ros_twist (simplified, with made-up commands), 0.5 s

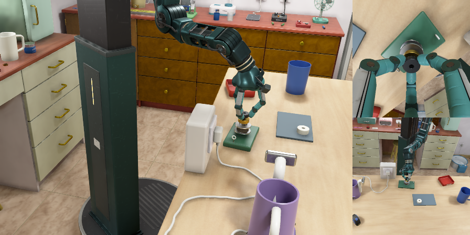R 149 -418 96, 0 -1 -100, -72 69 -1, 23, tips 0 -20 152, 18 10 152, -16 10 152. Base. Camera -716 -1134 638, 56 69 -46, 78 -62 2

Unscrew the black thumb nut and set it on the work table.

twist: {linear: {x: 0.000, y: 0.001, z: 0.002}, angular: {x: 0.01, y: 0.01, z: 0.59}}
gripper: {position: 0.008}
thumb: {thumb_x: 0.000, thumb_y: -0.003, thumb_z: 0.003}
index: {index_x: 0.004, index_y: 0.002, index_z: 0.004}
middle: {middle_x: -0.003, middle_y: 0.002, middle_z: 0.003}
cmd_vel: {linear: {x: 0.000, y: 0.000}, angular: {z: 0.000}}
